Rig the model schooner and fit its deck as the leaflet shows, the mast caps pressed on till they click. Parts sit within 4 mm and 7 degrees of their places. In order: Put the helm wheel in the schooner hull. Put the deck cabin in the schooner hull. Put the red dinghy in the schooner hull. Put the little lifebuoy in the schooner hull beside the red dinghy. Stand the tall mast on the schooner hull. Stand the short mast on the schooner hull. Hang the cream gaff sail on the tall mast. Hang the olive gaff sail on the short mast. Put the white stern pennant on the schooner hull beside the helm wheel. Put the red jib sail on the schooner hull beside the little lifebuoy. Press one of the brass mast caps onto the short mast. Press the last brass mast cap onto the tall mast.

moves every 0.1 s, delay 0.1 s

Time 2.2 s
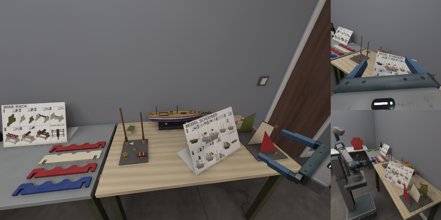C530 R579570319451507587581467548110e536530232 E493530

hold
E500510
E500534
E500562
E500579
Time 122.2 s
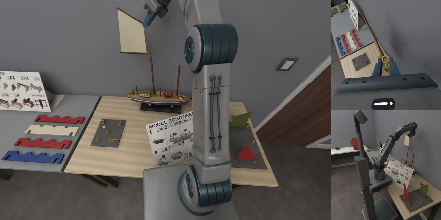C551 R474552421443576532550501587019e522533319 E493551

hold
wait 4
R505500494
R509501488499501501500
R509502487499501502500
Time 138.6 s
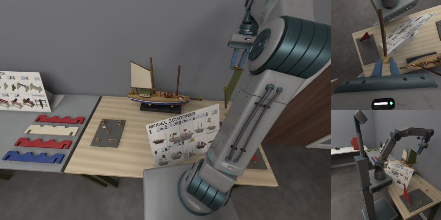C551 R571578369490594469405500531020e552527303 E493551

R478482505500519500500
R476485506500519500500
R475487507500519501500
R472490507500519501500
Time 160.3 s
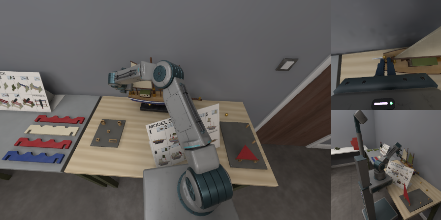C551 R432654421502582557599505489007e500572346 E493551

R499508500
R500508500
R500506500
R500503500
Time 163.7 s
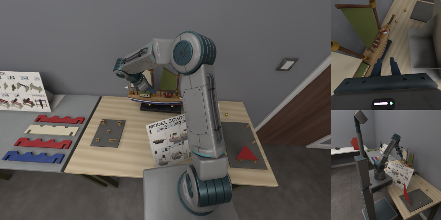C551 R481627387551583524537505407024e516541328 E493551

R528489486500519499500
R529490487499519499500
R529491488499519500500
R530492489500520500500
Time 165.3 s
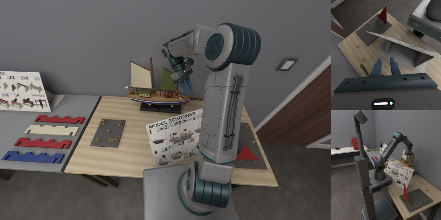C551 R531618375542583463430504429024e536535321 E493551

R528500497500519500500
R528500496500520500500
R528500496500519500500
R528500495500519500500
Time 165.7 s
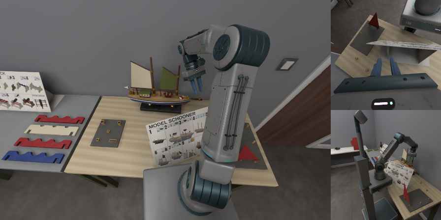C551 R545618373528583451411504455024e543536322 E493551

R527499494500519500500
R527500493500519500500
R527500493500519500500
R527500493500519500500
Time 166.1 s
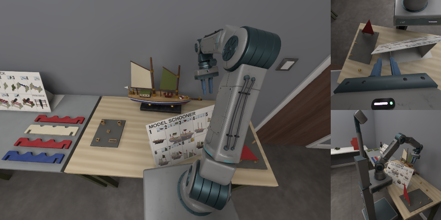C551 R555618371515583446402503479024e547536321 E493551

R527501492500519500500
R526502490500520500500
R526502489500519500500e518501494
R526503488500519500500e518501493
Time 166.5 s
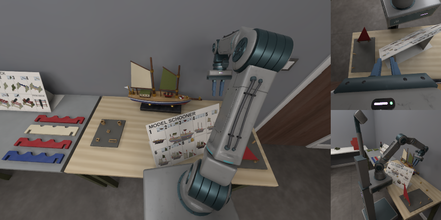C551 R568619367496583444401503511024e556537319 E493551

R525504487500519500500e516501493
R524505487500519499500e515501492
R524506486500519499500e515500492
R524507484500519500500
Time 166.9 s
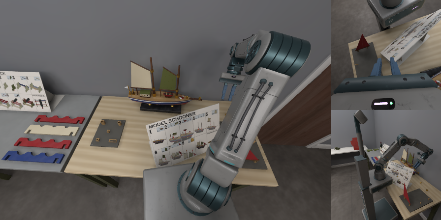C551 R579621361481583447408504539024e563538316 E493551

R523508483500520500500
R522509483500520500500
R522510482500519500500
R521511481500519500500
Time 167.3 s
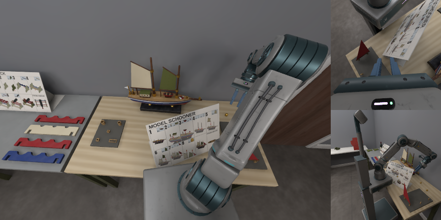C551 R587624355468583454421503561024e567538313 E493551

R520512480500519500500
R519512480500519500500
R518514479501519500500
R518515478500519499500
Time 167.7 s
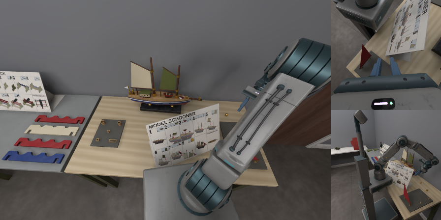C551 R596629346456582465441503581024e573538308 E493551

R517516477500519499500
R516517477500519500500
R516518476500519500500
R515518475500519500500
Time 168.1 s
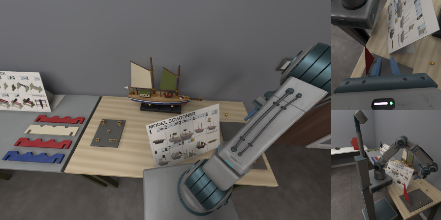C551 R604638335447582480470503595024e579539302 E493551

R514518474500519500500
R514519472500519500500
R514521471500519500500
R514521469500517499500
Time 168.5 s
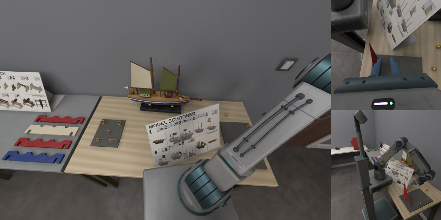C551 R610646323443582496498504600024e585540296 E493551

R512520469500510499500
R509518471
R506513479
R504508487500500500500
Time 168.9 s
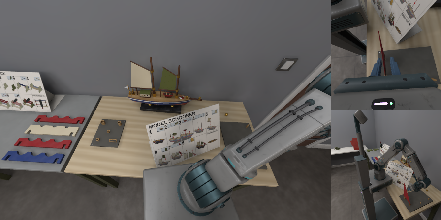C551 R614653312443582501507503600024e589542293 E493551

R502504493
R501502497e502501495
R500501499
hold
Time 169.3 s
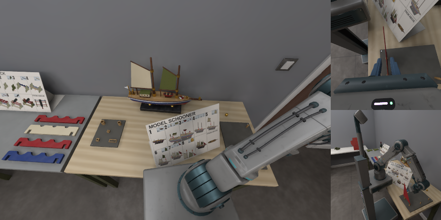C551 R615655310443582502508503600024e590542291 E493551

hold
hold
R496505499501500500500
R491511497502500500500
R488516497503500500500
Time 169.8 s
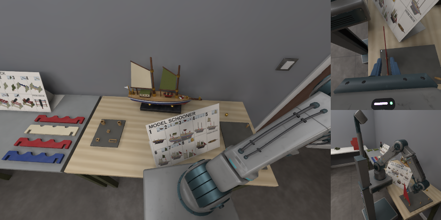C551 R614656309443582502507502600024e591543290 E493551

R487517497
R488517498501500500500
R489516500
R491513501
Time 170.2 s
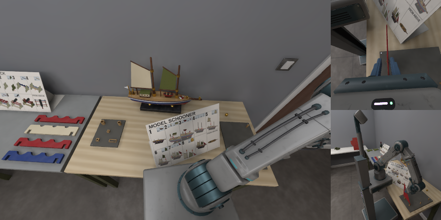C551 R609663308443582504507500600024e592544290 E493551

R493509501
R496505500
hold
hold
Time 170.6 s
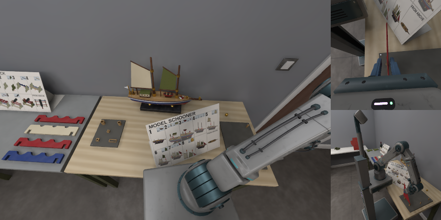C551 R606667309443582504507500600024e593545291 E493551

R500500500500500500489
hold
hold
hold
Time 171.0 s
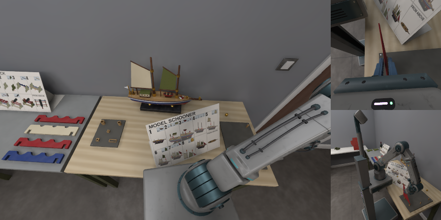C551 R606667309443582504507500600013e593545291 E493551

R500500500500500500487
hold
R500499500
R500496499
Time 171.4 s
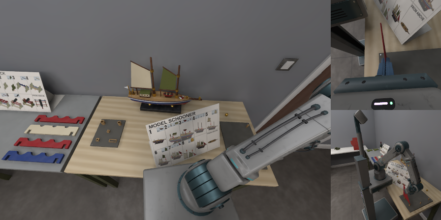C551 R606667309443582504507500600001e593545291 E493551

R500492499
R500488500
R500485500
R500484500
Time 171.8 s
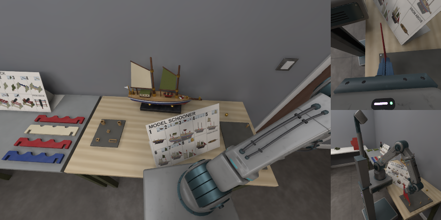C551 R606664309443582505507500600001e592543291 E493551

R500485500
R500491500
hold
hold
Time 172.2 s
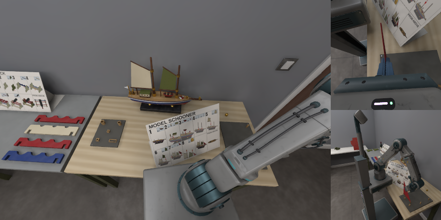C551 R606658309444582504507500600001e588540290 E493551

R500499500
R500498501
R500493506
R500486514
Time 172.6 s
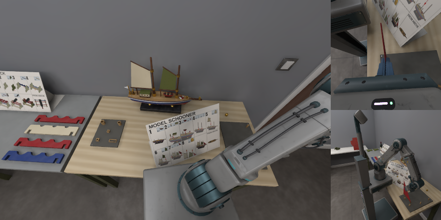C551 R606657310443582504507500600001e588540290 E493551

R499477524
R498469532
R497464537500501500500
R494463539
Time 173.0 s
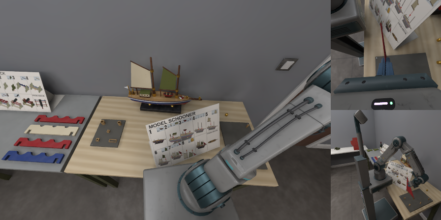C551 R606647320444582504507500600001e583537292 E493551

R492464541
R490467542
R487470544501501501500
R484474545
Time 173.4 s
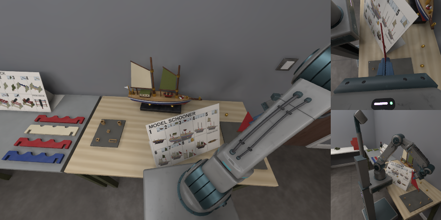C551 R601630340443582505508500600001e574533296 E493551

R482477546
R479481547e493500511
R475486547
R473489546501501500500
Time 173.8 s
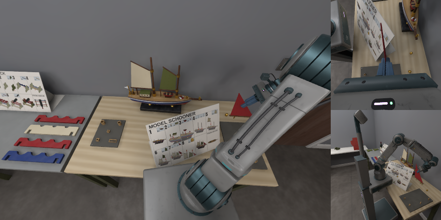C551 R592622360443582505509500600001e571533301 E493551

R470493545
R467496544
R464499542500501500500
R463500540
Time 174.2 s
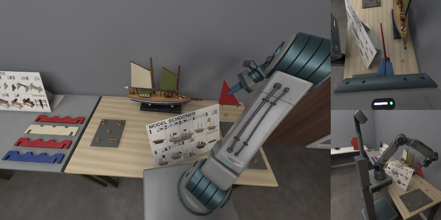C551 R578620379443582506510500600001e567535309 E493551

R461501539
R459501537
R458503534
R456506532501501500500
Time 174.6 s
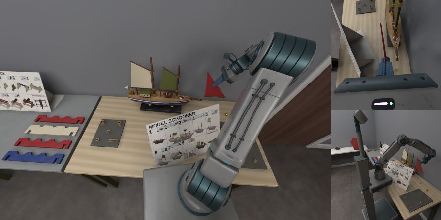C551 R561620395443582506510500599001e562538317 E493551

R455508530
R455511527
R458512524
R463514519
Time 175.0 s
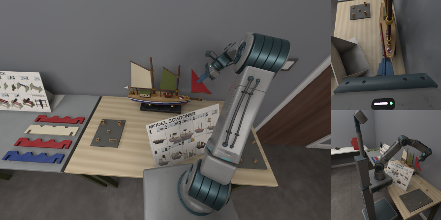C551 R544624406442581507511499599001e557541323 E493551

R475516512
R486516506500501500500
R495512502
R499507501
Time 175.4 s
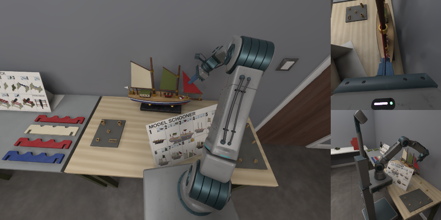C551 R534630410442581507512500599001e553544328 E493551

R500503500
R500502500
hold
hold
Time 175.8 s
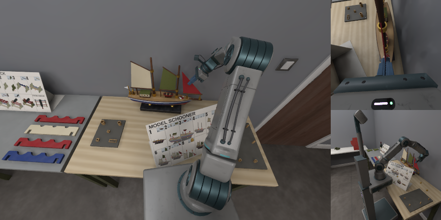C551 R534632411442581507512499599001e553545329 E493551

hold
R501503500
R501507500
R500509500
R500508500
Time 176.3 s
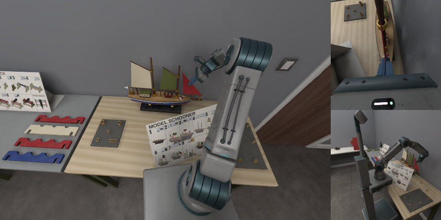C551 R535634411442581507512499599001e554545330 E493551

R500507499
R500507499500499500500
R500505499500498500500
R499503499500497500500
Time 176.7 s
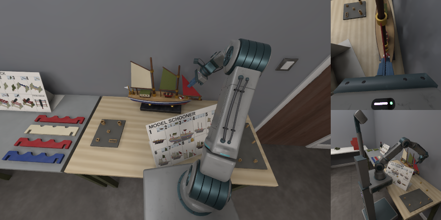C551 R535637410442581507511499599001e554547331 E493551

hold
hold
R500500499
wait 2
R500500500500499501521
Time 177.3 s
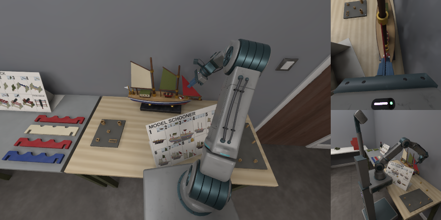C551 R535637410442582506510499600001e554547331 E493551

hold
R500500500
hold
R500499499
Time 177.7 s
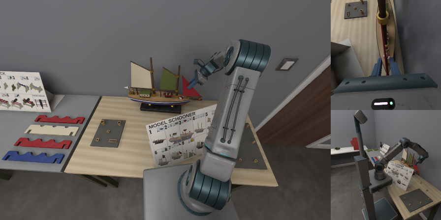C551 R535637410442581506509499600022e555547331 E493551

R504494499
R508488499
R510485499
R509486499
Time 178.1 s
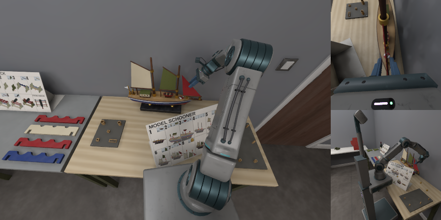C551 R537633410442581506509499600022e555546330 E493551

R506492500
R503497500
hold
hold
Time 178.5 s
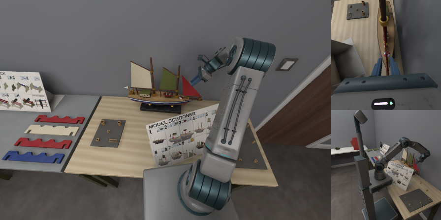C551 R539631410442581506509499600022e555546329 E493551

R505494499
R510490499
R517494499500502499500
R521505498500504500500e512503497
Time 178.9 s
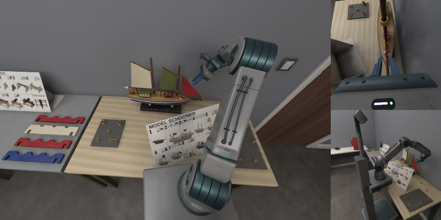C551 R542629409442581506509499600022e556545328 E493551

R525521498500508500500
R528534497500512500521
R529540496500515500500
R530542496500516500500
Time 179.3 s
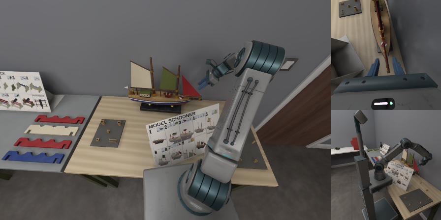C551 R554641408444581516526499597043e563548328 E493551

R532543495500517500500
R531543495500518500500
R530543494500518499500
R530542493500517499500
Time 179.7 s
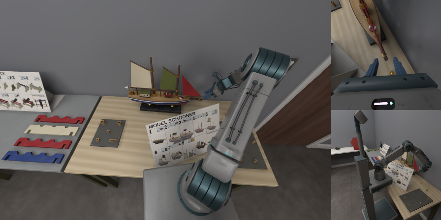C551 R566657407448581528547500588043e569552328 E493551

R530542492500516500500
R529541492500515500500
R525535492500512499500
R519527493500508499500
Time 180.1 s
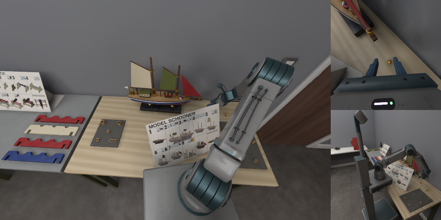C551 R580677403457581539567500574043e580562329 E493551

R512517496500504500500
R507510498
R503505499
R502503499
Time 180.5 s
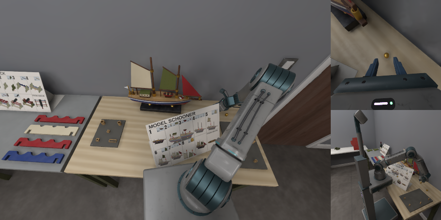C551 R584682402458581541570500572043e583566329 E493551

hold
hold
hold
R497505503
R494512506
